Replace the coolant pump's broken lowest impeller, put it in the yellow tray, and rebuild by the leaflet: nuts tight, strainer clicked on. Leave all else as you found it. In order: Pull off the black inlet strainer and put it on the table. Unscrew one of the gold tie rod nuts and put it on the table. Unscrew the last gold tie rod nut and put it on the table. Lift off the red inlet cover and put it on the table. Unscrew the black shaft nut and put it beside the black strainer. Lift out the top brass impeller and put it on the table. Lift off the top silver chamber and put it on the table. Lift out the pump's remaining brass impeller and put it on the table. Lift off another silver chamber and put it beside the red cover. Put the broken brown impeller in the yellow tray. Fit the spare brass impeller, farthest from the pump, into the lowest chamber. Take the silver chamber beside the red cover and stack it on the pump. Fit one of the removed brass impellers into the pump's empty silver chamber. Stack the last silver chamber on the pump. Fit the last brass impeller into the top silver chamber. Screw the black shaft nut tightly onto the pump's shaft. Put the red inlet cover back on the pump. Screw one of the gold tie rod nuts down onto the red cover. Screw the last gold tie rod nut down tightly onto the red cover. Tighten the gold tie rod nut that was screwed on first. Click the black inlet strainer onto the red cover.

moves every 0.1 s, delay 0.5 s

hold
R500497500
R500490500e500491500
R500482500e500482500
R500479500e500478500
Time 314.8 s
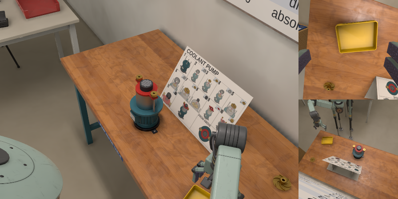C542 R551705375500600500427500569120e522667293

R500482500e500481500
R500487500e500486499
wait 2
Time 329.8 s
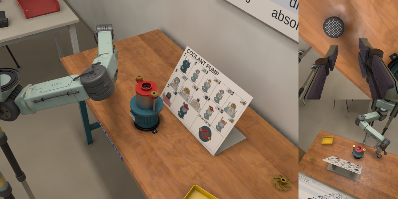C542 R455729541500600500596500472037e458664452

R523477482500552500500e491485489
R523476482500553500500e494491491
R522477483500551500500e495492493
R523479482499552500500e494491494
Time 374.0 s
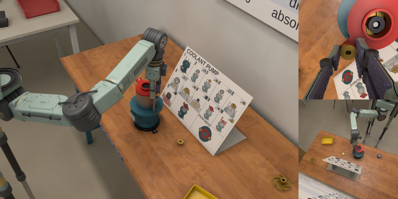C542 R506705487500600500512500599026e450667420

hold
hold
R500500500500500500510
R500500500500505500507
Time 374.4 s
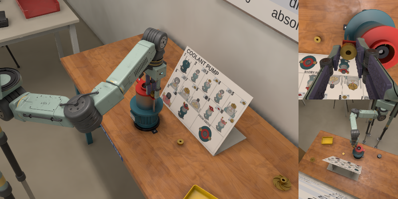C542 R506705487500600500436500577026e451669420

R500500500500526500500
R500500500500548500500
R500500500500556500500
R500500500500557500500
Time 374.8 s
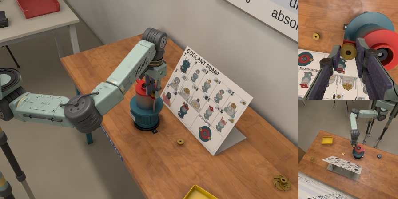C542 R506705487500600500433500574027e451669420

R500500500500559500500e494486499
R500500500500558500500
R500499500500558500500
R500499500500559500500
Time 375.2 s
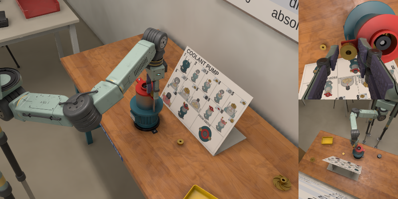C542 R506705487500600500476500597033e450668420

R500500500500558499500
R500500500500558499500
R500500500501558500500e499498500
R500500500500559500500
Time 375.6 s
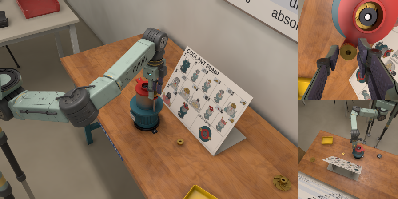C542 R506705487500600500561501579033e448662420

R500500500500558500500e500499500
R500499500500558500500e501503499
R500500500500559500500
R500501500500558500500e501502500
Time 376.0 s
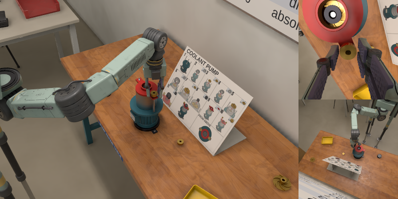C542 R506705487500600500600500502033e446657420

R500500500500558500500
R500500500500557500500e500500500
R500500500500557500500e500502499
R500500500500559500500e500500500
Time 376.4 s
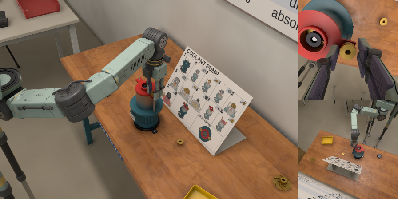C542 R506705487500600500564500423033e446657420

R500500500500559500500e501501500
R500500500500554500489
R500500500500533500500
R500500500500507500500
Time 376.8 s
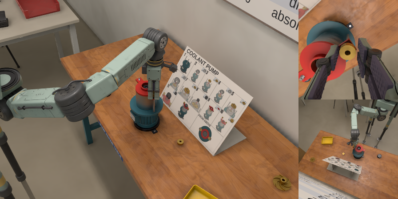C542 R506705487500600500481500402033e446657420

R500500500500476500500
R500500500500452500500
R500500500500443500500
R500500500500441500500
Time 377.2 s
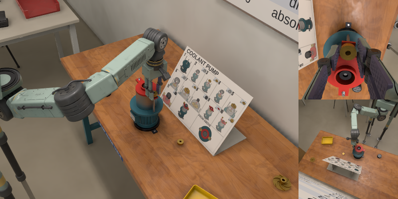C542 R506705487500600500415500447029e446656420

R499500500500441500500
R500500499500443500500
R500500499500441500500
R500500499500442500500
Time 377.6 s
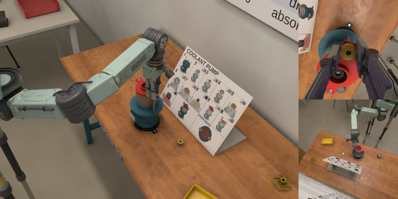C542 R506705487500600500447500415026e446658420

R500500499500441500500
R500500499500442500500e500502499
R500500499500442500500
R500500499500441500500
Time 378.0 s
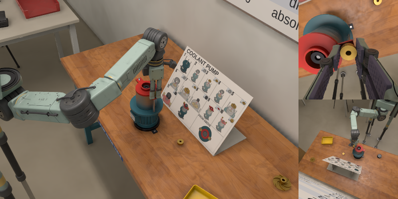C542 R506705487500600500532500405026e448663420

R501500499500441500500e499497500
R501500499500441500500e497493499
R501500499500441500500
R501500499500441500500e500500500
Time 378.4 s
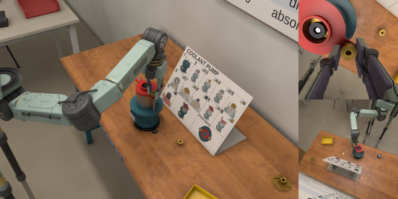C542 R506705487500600500594500466026e450666420

R501500499500442500500e498496500
R501500499500441500500
R501500500500442500500
R501500500500443500500e499494501
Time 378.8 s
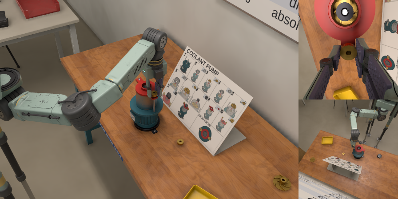C542 R506705487500600500585500553026e449666420

R501500500500442500500
R501500500500446500500
R501500500500466500500
hold
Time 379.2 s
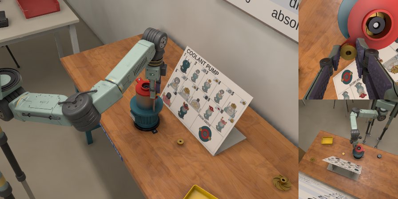C542 R506705487500600500512500599026e450667420

hold
hold
R500500500501501500510
R500500500501505500507
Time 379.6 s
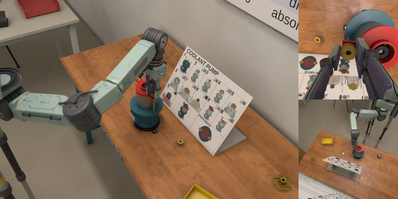C542 R506705487499600500436500577026e450667420

R500500500500526500500
R500500500499547500500
R500499500499557500500
R500500500500559500500
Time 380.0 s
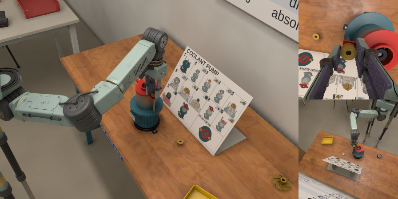C542 R506705487500600500433500574027e450668420

R500500500500558499500
R500500500500558500500e494485500
R500499500500558500500
R500500500500559500500
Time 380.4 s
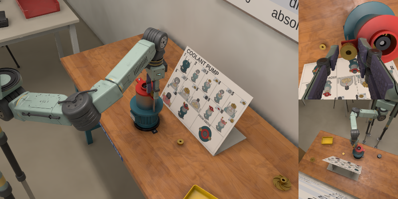C542 R506705487500600500476500597033e450666420

R500500500500558500500
R500500500500558500500e499499500
R500500500500558500500
R500500500500558500500e501503499
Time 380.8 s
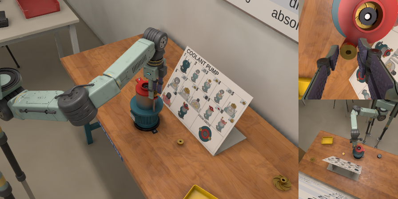C542 R506705487500600500561500579033e447661420

R500499500500559499500
R500500501500558500500e499498500
R500500500500559500500e501503499
R500500500500558500500
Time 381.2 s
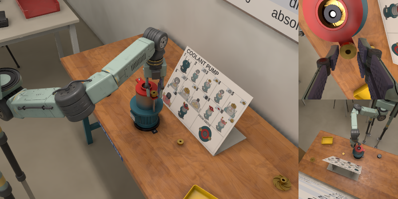C542 R506705487500600500600500503033e446657421

R500501500500558500500e500502499
R500500500500559500500
R500500500500559500500e500500500
R500499500500559500500e501502500
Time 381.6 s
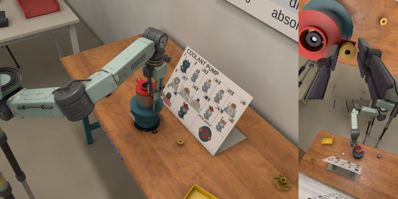C542 R506704487500600500564500423033e446656421

R500500500500558500500
R500501500500554500489e501502500
R500500500500533500500
R500500500500506500500
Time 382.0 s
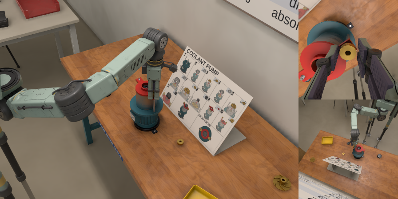C542 R506705487500600500480500402033e446656420

R500500500500476500500
R500500500500452500500
R500500500500443500500
R500500500500442500500
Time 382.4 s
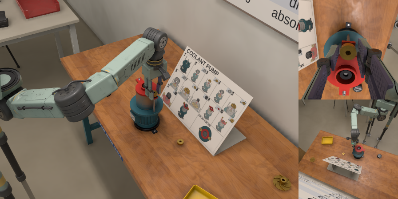C542 R506705487500600500415500447032e446657420

R500500500500442500500e506514500
R499500500500442500500
R499500500500442500500
R499500499500441500500
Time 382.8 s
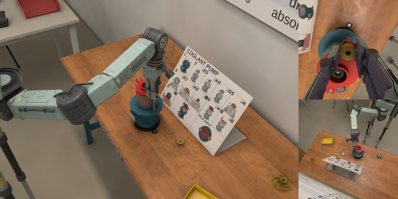C542 R506705487500600500447500415027e447659420

R500500499500442500500e499498499
R500500499500442500500
R500500499500443500500
R500500499500442500500e499497500
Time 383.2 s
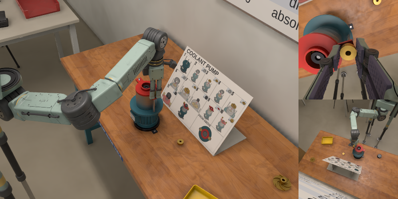C542 R506705487500600500533500406027e449665420

R500500499500441500500
R500500499500442500500
R501500499500442500500e499496501
R501500499500442500500
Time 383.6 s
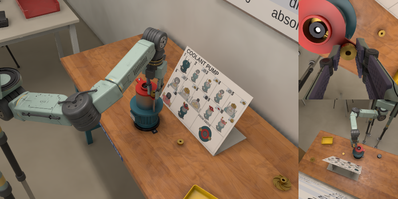C542 R506705487500600500594500466027e450667420

R501500499500441499500e500502499
R501500499500442499500e500499500
R501500499500441499500e498494500
R501499499500441500500
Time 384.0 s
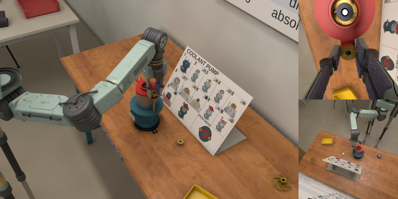C542 R506704487500600500585500552027e450668420

R501499500500441500500
R501499500500445499500
R501500500500466499500
hold
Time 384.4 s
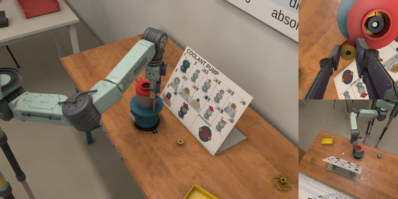C542 R506704487500600500513500599026e450667420

hold
hold
R501500500500501500510
R501500500500506500506
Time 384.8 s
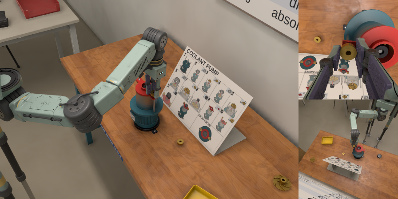C542 R506704487500600500436500577026e450669420

R501500500500526500500
R500500500500547500500
R500500500500556500500
R500499500500557500500
R500500500500558500500
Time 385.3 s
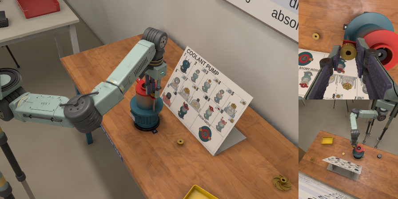C542 R506704487500600500433500574026e451669420

R500500500500558500500e494486499
R500500500500558500500
R500499500500558500500
R500500500500557500500
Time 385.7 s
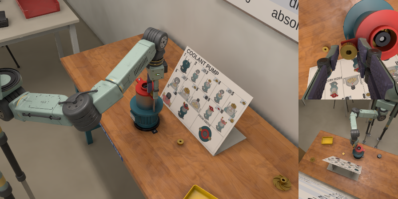C542 R506704487500600500487500599033e450666420

R500500500500557500500
R499500500500558500500e498497499
R500500500500559500500
R500500500500559500500e499499500
